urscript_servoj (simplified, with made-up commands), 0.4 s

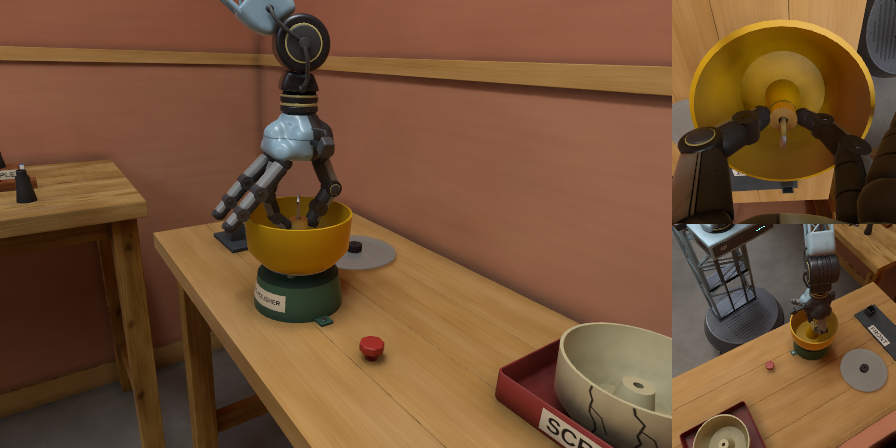R joints -33 42 -45 106 39 49 165, 699 0 160, -1 0 -100, -96 29 1, 26, tips 0 -27 174, 30 125 157, 0 22 178, -30 126 155. Torso joints 511. Camera 225 -576 420, 66 67 -34, 72 -69 3
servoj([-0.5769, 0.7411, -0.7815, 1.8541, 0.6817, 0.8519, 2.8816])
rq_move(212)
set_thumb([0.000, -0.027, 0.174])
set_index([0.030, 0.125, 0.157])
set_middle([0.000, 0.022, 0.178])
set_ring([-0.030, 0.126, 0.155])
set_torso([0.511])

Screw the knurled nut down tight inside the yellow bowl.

servoj([-0.5623, 0.7325, -0.7628, 1.8540, 0.6745, 0.8415, 2.8236])
rq_move(211)
set_thumb([0.000, -0.028, 0.174])
set_index([0.030, 0.126, 0.157])
set_middle([0.000, 0.023, 0.178])
set_ring([-0.030, 0.126, 0.156])
